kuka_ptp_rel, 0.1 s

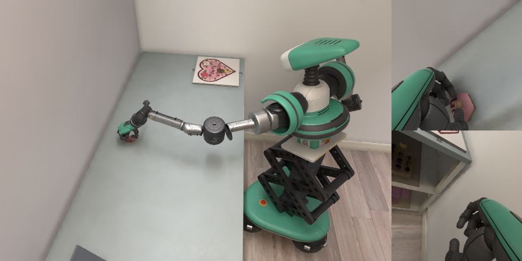R joints -3 36 59 140 74 -105 -10, 341 -402 884, 1 -1 -100, 97 25 0, 10, tips 18 29 107, 18 65 108, 6 43 74, -10 40 66, -21 39 59. L joints 90 72 -69 45 71 -56 19, 565 729 834, 1 0 -100, -72 -69 0, 10, tips 18 -29 106, 18 -65 107, 7 -43 74, -10 -40 66, -21 -39 59. Torso joints 140. Base. Camera -474 1128 1942, 56 -44 -70, -62 -79 0

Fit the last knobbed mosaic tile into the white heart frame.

L: PTP_REL {A1 -0.26, A2 -0.05, A3 -0.02, A4 -0.05, A5 0.08, A6 0.25, A7 0.06}
L: GRIP(10.5)
